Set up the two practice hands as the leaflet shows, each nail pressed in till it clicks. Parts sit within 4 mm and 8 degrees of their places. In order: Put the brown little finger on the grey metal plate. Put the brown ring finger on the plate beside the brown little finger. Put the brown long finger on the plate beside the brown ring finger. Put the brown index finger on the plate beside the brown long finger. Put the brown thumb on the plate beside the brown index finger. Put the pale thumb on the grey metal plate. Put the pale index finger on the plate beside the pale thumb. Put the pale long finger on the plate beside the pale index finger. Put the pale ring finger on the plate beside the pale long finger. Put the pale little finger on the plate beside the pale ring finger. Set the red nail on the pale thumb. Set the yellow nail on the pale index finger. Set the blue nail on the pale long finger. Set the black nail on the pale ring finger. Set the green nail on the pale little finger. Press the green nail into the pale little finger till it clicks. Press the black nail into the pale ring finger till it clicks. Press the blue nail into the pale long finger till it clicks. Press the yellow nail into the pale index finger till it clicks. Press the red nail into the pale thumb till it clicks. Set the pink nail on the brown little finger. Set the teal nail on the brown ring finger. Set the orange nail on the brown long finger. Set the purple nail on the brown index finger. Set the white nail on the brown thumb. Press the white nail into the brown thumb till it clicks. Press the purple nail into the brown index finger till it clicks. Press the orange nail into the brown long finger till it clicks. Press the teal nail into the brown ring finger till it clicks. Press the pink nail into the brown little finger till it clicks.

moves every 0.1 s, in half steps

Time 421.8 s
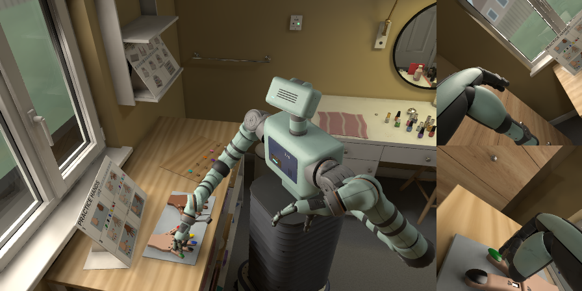C535 R454776461491595472444472422000t518537568i515540604m505537563e496749560 L543669400458591498591542504080t513510603i518411604m503410605e632692396

R500512503497502500500
R500508503
R500506503
R500510503
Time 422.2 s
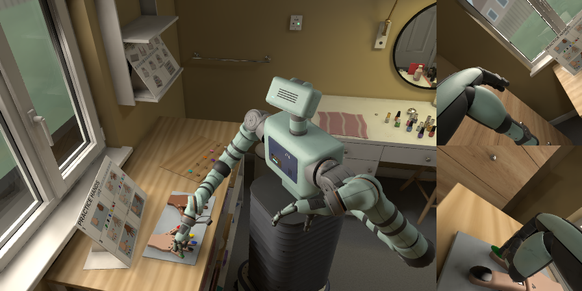C535 R454778461490595470444470423000t518537568i515540604m505537563e497750561 L543668400458591498591542504080t513510603i518411604m503410605e632692396

R500514503
R500518503503500500500
R499520501i499501500
R499524501
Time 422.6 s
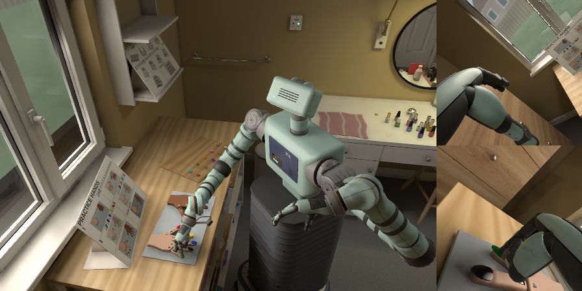C535 R454778461490595470444470423000t518537568i515540604m505537563e497750560 L544668400458591498591542504080t513510603i518411604m503410605e632692396

Ri499502501
hold
R499524501 L494498500
Ri499500500
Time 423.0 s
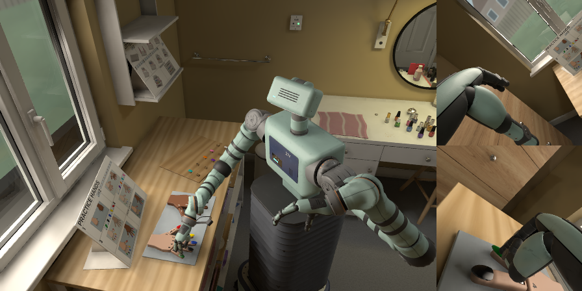C535 R454778461490595470444469423000t518537568i514541605m505537563e497750560 L544668400458591498591542504080t513510603i518411604m503410605e632692396

R499520501i500499500
R499498501
R497476500
R497466500
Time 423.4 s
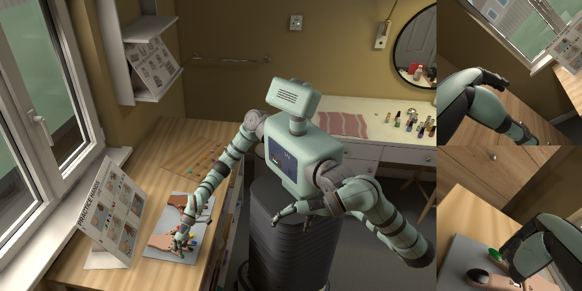C535 R453775461490595471444471422000t518537568i514541605m505537563e497750560 L543669400458591498591542504080t513510603i518411604m503410605e632692396

R502470504
R504482504
hold
hold
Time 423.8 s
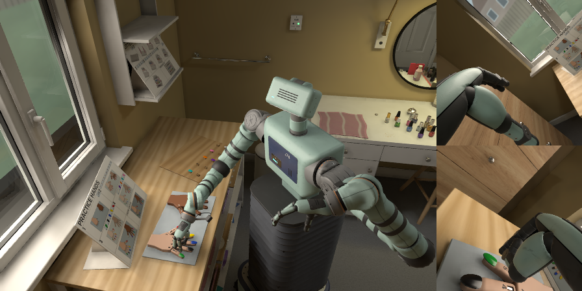C535 R454772461490595471444471422000t518537568i514541605m505537563e496749560 L543668400458591498591542504080t513510603i518411604m503410605e632692396

hold
R500498503
hold
R503498505501498499500
